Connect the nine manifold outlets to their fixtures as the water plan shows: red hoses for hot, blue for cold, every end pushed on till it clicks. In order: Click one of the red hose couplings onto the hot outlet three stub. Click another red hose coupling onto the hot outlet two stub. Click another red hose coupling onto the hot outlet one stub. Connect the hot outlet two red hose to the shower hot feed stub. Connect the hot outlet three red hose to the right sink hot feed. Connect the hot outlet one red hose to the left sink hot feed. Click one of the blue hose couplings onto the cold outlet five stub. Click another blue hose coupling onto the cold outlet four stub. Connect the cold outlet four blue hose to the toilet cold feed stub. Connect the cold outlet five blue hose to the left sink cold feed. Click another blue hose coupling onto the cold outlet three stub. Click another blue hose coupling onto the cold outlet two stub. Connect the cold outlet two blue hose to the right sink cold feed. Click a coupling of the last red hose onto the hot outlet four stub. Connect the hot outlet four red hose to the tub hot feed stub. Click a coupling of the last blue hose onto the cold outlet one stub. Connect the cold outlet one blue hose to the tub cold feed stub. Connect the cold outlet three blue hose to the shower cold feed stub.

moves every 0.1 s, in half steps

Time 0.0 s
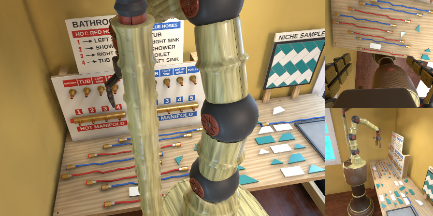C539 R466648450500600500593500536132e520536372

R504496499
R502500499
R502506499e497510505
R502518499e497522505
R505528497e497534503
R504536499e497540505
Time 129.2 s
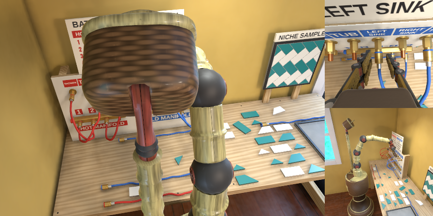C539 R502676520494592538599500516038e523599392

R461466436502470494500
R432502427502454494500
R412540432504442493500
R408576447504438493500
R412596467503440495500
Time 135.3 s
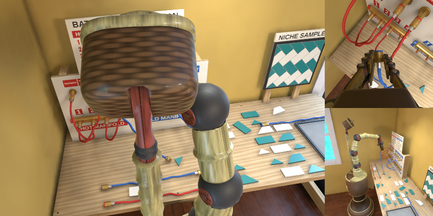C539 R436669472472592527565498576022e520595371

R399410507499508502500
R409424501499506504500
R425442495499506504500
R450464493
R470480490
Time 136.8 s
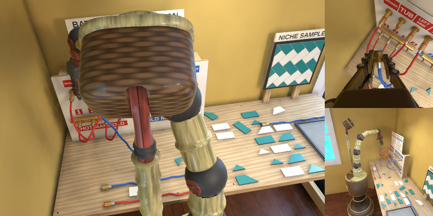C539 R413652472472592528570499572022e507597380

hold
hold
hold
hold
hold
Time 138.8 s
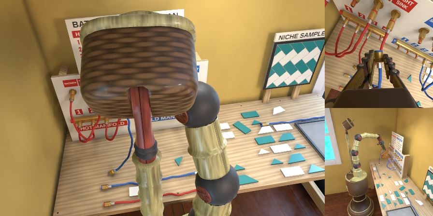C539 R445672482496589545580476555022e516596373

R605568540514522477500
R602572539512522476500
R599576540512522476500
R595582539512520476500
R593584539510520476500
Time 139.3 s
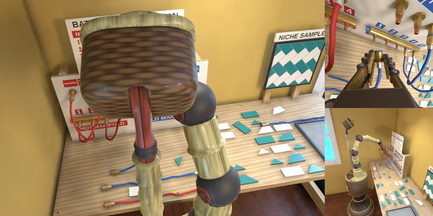C539 R470691493522583552582455537022e515599378

R591586538510520476500
R589586540510520478500
R587588539508518477500
R585584539508518477500
R573574536506516479500
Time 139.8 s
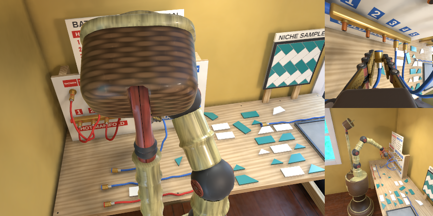C539 R492714503546572552576438520022e507606393

R560558532505514483500
R539534527504510486500
R522518520505508489500
R508504510
hold
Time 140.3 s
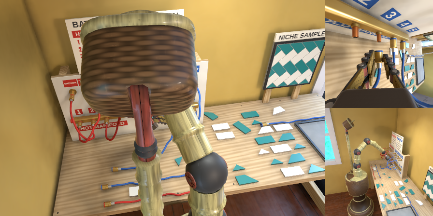C539 R500723509558565549570429512022e502613403

R502496499500500500500
R504496499
hold
R502498507
R503496519500502500500
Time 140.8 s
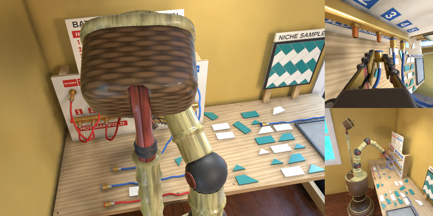C539 R501723510558565549570429512022e502613404

R503494528
R502496525
R499496520
R498496514
R501494513
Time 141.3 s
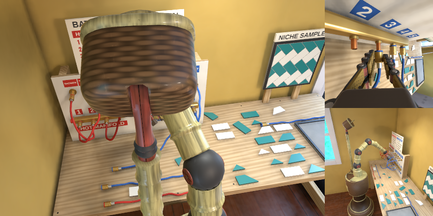C539 R500723516559565548570429511022e501615408

R502496509
R503498505
hold
hold
R503496503
R502496509
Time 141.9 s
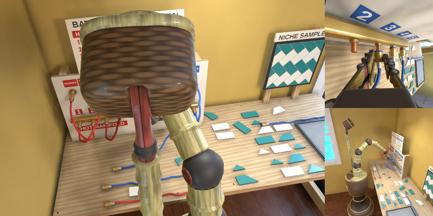C539 R500723517559565548570429511022e501616409

R501496513
R500498515
R500498515
R500496515
R502496517
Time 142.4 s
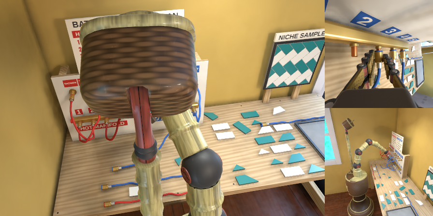C539 R499723519559565548570429511022e500617411

R501496521
R500496523
R500496525
R500496523
R501496521
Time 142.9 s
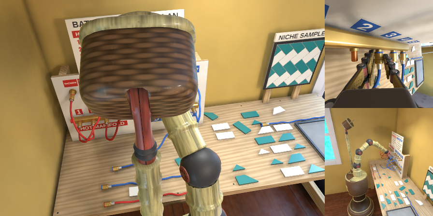C539 R499723521559566547569429511022e499619413

R502498501502500501500
R504498499504498501500
hold
hold
R504496501
hold
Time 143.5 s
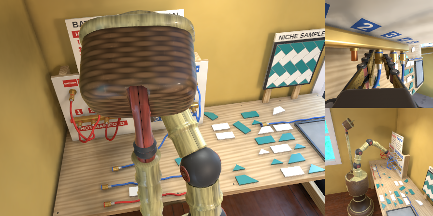C539 R499723521559565547569429511022e500618412

R503496497500500500500
hold
hold
hold
hold
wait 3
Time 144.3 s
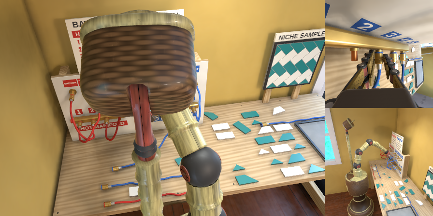C539 R499723521559565547569429511022e500618412

R503496497500500500516
hold
hold
hold
hold
hold
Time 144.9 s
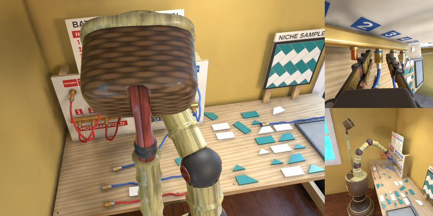C539 R499723521559565547569429512038e500618412

hold
R495488495501500502500
R485474486503500503500
R480464466502510509500
R485462445500526516500
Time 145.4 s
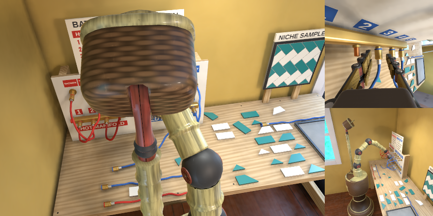C539 R496718516559567546572431508038e500616409

R503470426499542527500
R525484411500554531500
R544502402502558533500
R551516398506560534500
R558530397509560535500
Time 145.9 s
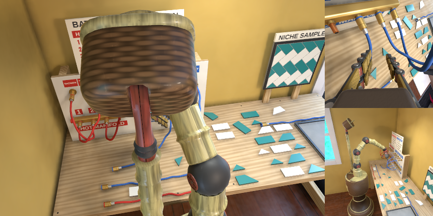C539 R503718493553582522583454469038e507609399

R559540400512560534500
R561548402514560533500
R560556404517560529500
R561560408520560528500
R560564412523560524500
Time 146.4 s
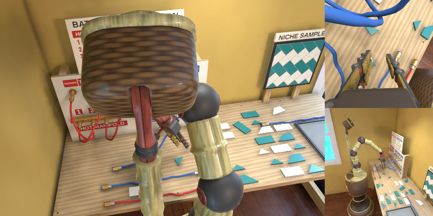C539 R517732470539591513563484424038e519604385

R561564417525558523500
R562564421526558519500
R557558432525552515500
R547550446522544510500
R533538467517532506500
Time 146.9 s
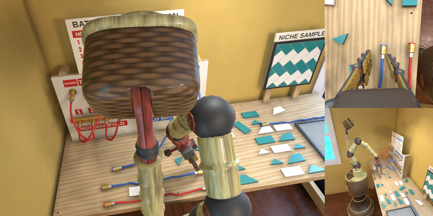C539 R530746454533593517527508404038e525606373

R521526483512520503500
R510514494506510502500
R505504497502504501500
hold
hold
R502498499
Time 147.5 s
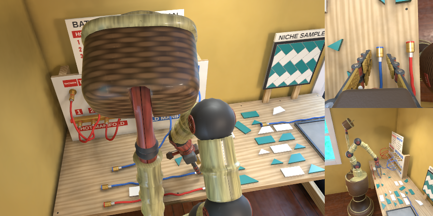C539 R533750452533593518517513402038e526608372

R504506499501502498500
R508516500
R510522501499502496500
R510522501499502496500
R510522501
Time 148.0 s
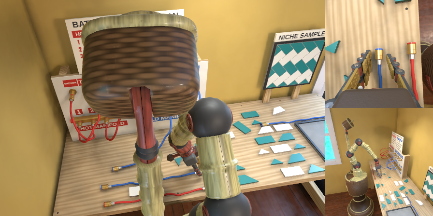C539 R534755452536592517516512402038e525610376

R510522501
R510518501
R508512502
R506508502
R504504501500500500462
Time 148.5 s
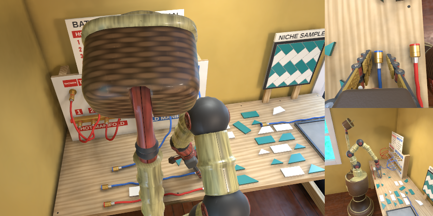C539 R536759453536592517516512402038e524612380

hold
hold
hold
hold
hold
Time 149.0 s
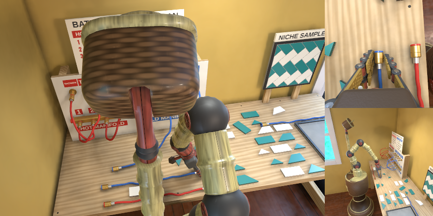C539 R536760453536592517516512402027e524612381

hold
hold
hold
hold
R491482502500492500500
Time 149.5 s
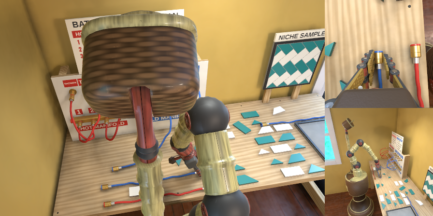C539 R536760453536592517516512402022e524612380

R481462510498482499500
R464442528498468499500
R452436543496454499500
R438428556496444499500
R429424560494438498500
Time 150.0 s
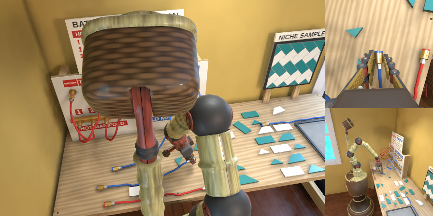C539 R524745463529592527550509414022e525607375

R421420558495436497500
R417422557497436497500
R417424559499436498500
R416428561497436497500
R418438568497436497500
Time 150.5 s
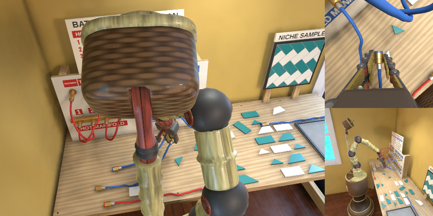C539 R503726478515592536589504454022e523601374

R422450579499436498500
R433468592499434496500
R445482599501436496500
R463498594501446498500
R479506581502458499500
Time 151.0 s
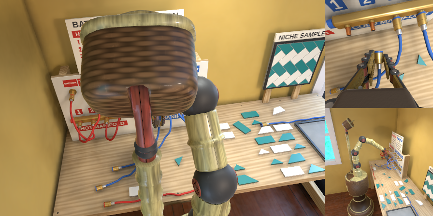C539 R488722501498593537600500504022e518602388

R494508556502472499500
R499502535504484501500
R503498513502492501500
hold
R502498499500500500500
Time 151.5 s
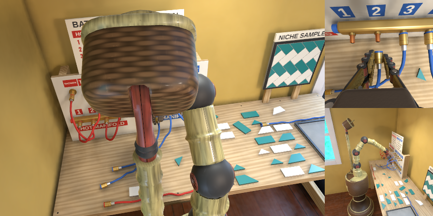C539 R487723507494592538599499516022e518604395

hold
hold
hold
R499494510
R498492522500498500500
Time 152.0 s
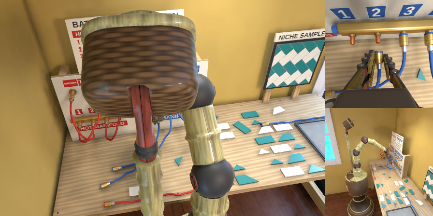C539 R487722509494592538599500515022e517604396

R497494526
R498496522
R499496518
R500494515
R500496508
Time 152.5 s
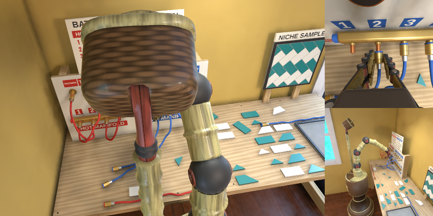C539 R486722514494592538599500516022e516606400

R500496506
hold
hold
hold
R501496502
R500496506
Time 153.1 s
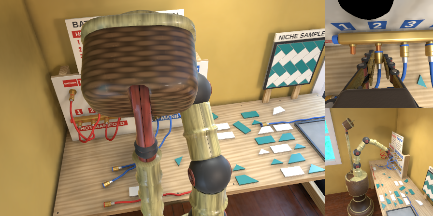C539 R486722515494592538599500516022e516606401

R499496510
R500496515
R500496516
R500496516
R500496516
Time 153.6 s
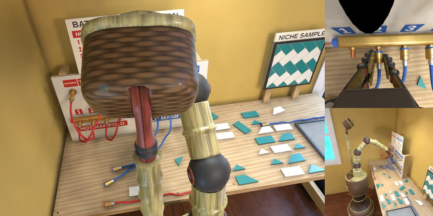C539 R485722517494593537599499516022e515607404

R499496520
R498496522
R498496524
R498496522
R502496499504500501500
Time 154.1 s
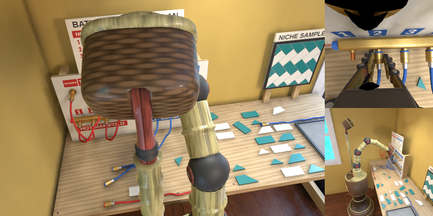C539 R485722519495593536599500516022e515609406

hold
hold
hold
hold
hold
R502496499502500501516
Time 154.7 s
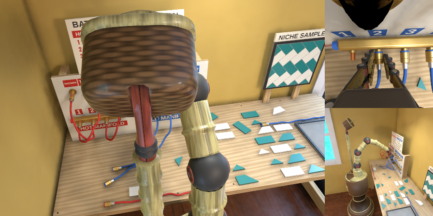C539 R485722519494593537599500516022e515608405

hold
hold
hold
hold
hold
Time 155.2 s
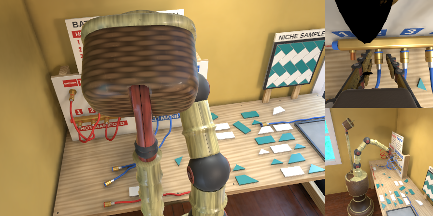C539 R485722519494592538599500516038e515608404

R503488495
R503470488
R496456474500490500500
R480456458500472500500
R461470442500454500500
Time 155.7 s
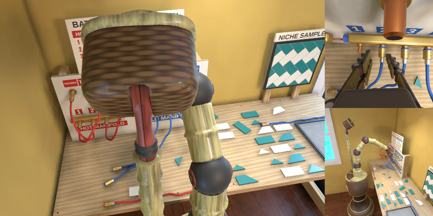C539 R483715513490592537596499528038e517605398

R442492427499442502500
R431514414498436501500
R430528405498432499500
R435536400498432499500
R438542397498432501500
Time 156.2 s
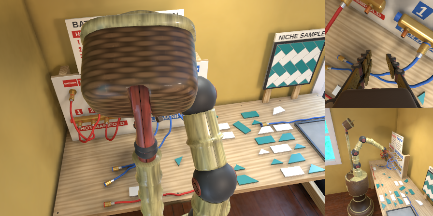C539 R466720491472593526566499575038e517602389

R442546398498432501500
R444548399498432501500
R443550401496432501500
R443550402496432501500
R440550406496432501500
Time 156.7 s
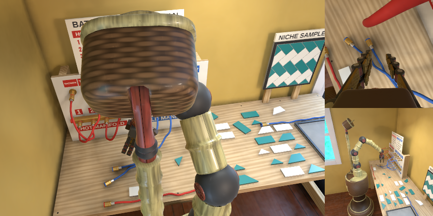C539 R450733466463593505513500599038e514605388

R441548410498432501500
R442548415498432501500
R441546423498432501500
R446542436498436501500
R458538454496446501500
